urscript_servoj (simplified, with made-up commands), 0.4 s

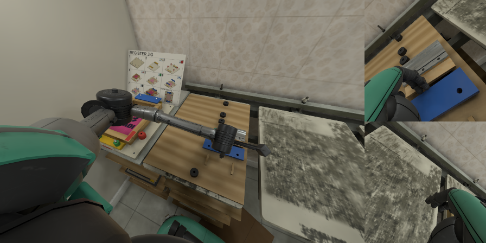R joints 11 42 17 127 43 -94 14, 443 -333 955, 2 -2 -100, 100 -1 2, 96, tips 15 -12 123, 21 106 124, 4 106 125, -13 107 122, -28 104 102. L joints 79 39 -94 120 32 -86 93, 444 79 833, 2 0 -100, -99 -12 -2, 60, tips 15 -10 125, 23 -84 125, 6 -85 126, -10 -40 66, -22 -40 59. Torso joints 230. Base. Head 30 38. Camera 119 71 1286, 60 38 -71, 50 -87 -5
right: servoj([0.1922, 0.7282, 0.2957, 2.2135, 0.7558, -1.6331, 0.2390])
right: rq_move(0)
right: set_thumb([0.015, -0.012, 0.123])
right: set_index([0.021, 0.106, 0.124])
right: set_middle([0.004, 0.106, 0.125])
right: set_ring([-0.013, 0.107, 0.122])
right: set_little([-0.028, 0.104, 0.102])
left: servoj([1.3835, 0.6728, -1.6423, 2.1029, 0.5516, -1.5079, 1.6251])
left: rq_move(95)
left: set_thumb([0.015, -0.010, 0.125])
left: set_index([0.023, -0.084, 0.125])
left: set_middle([0.006, -0.085, 0.126])
left: set_ring([-0.010, -0.040, 0.066])
left: set_little([-0.022, -0.040, 0.059])
set_torso([0.230])
set_base([0.000, 0.000, 0.0000])
set_head([0.5244, 0.6632])

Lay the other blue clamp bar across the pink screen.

left: servoj([1.3744, 0.6739, -1.6463, 2.1247, 0.5429, -1.5235, 1.6393])
left: rq_move(97)
left: set_thumb([0.015, -0.009, 0.125])
left: set_index([0.023, -0.084, 0.126])
left: set_middle([0.006, -0.084, 0.125])
set_base([0.000, 0.000, 0.0002])
set_head([0.5254, 0.6631])
